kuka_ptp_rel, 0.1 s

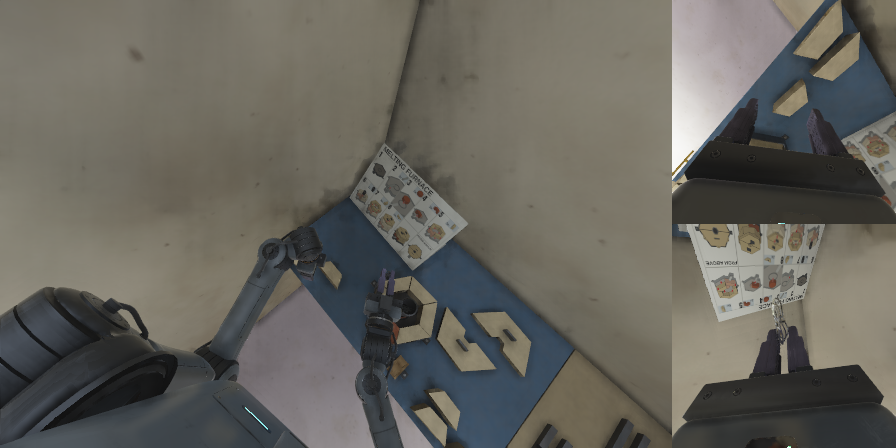R joints -9 12 -49 91 29 4 7, 441 14 270, 92 36 -14, -36 93 0, 15. L joints -12 -8 11 108 -46 -97 -37, 344 224 211, 0 0 -100, 94 34 0, 70. Torso joints 728. Base. Camera 209 35 1018, 34 24 -91, 58 -81 0

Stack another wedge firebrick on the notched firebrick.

R: GRIP(6.4)
SET_base({forward 3.0, left 1.2, turn_left -3.02})
